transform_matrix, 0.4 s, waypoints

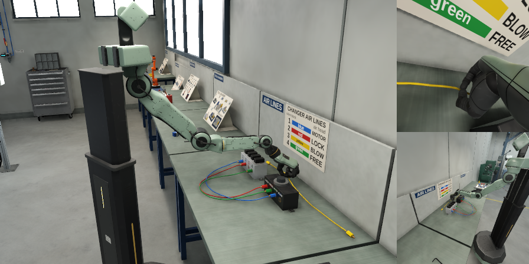R 663 -499 39, 12 -3 -99, 45 -89 8, 0, tips 23 45 129, 26 61 131, 9 54 76, -13 50 68. Base. Camera -817 -1240 848, 68 66 -32, 69 -73 -3
matrix: 0.884 0.452 0.115 0.663 0.458 -0.888 -0.027 -0.499 0.090 0.077 -0.993 0.039; gripper: 0.000; thumb: 0.023 0.045 0.129; index: 0.026 0.061 0.131; middle: 0.009 0.054 0.076; ring: -0.013 0.050 0.068
base: 0.000 0.000 0.000

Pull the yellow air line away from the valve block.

matrix: 0.837 0.516 0.184 0.661 0.542 -0.828 -0.142 -0.499 0.079 0.218 -0.973 0.125; thumb: 0.026 0.064 0.117; index: 0.029 0.042 0.117; middle: 0.009 0.053 0.076; ring: -0.013 0.051 0.067
